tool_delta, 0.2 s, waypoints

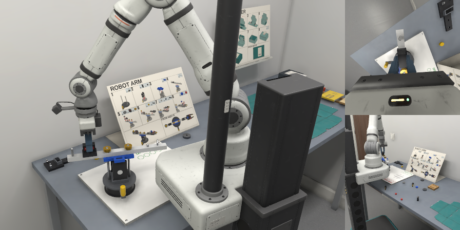R -263 624 986, -1 100 1, -26 -2 96, 19. Base. Camera 827, 1 45 89, 100 -2 0

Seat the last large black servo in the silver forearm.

R500500501501499499533 B500500500
